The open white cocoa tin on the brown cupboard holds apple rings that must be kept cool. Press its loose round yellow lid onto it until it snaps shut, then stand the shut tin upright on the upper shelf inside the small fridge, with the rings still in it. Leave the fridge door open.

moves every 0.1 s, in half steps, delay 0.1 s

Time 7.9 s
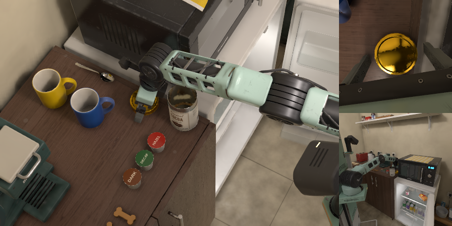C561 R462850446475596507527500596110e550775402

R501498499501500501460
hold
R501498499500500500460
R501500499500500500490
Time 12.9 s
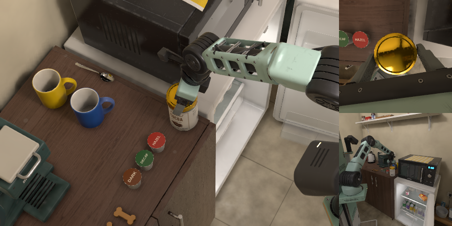C561 R490822433473596508527500596083e566727384

hold
hold
R500500500500500500500
hold
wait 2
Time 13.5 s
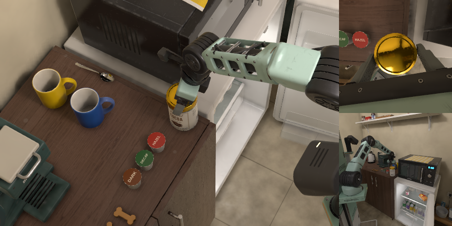C561 R490822433473596507527500596083e566727384

R501498499
hold
hold
hold
hold
R500498500500500500526
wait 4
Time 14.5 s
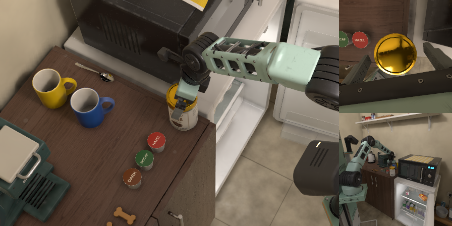C561 R489822433474596507527500596109e566727384

hold
R501504496500502503500
R500514497503504508500
R500518497507508518500
R499512499510512527500
R500508497511514531500
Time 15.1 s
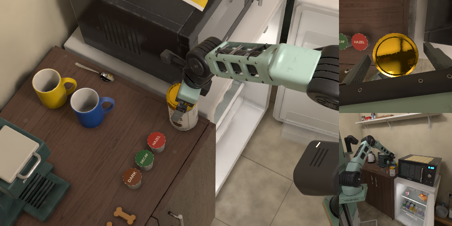C561 R489825433468594510530500595109e567726384

R500510500513514535500
R500510500514514534500
R503512503516514532500
R500512500517514534500e537504602
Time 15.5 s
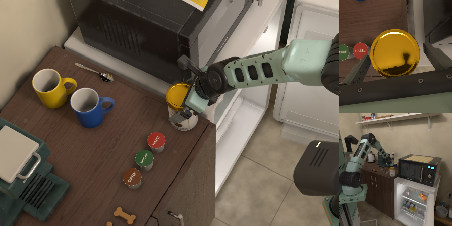C561 R489827433448583522540500592109e574720389

R499508504519516535500e524518592
R493508499519514535500
R493512501519514532500
R494514503519514532500
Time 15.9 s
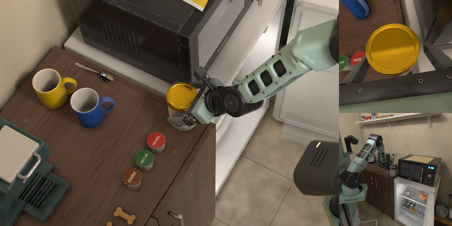C561 R489830433434565538549499587109e578723407

R494514503520514531500
R496514504518512527500
R494510503517510523500
R497508503513508518500
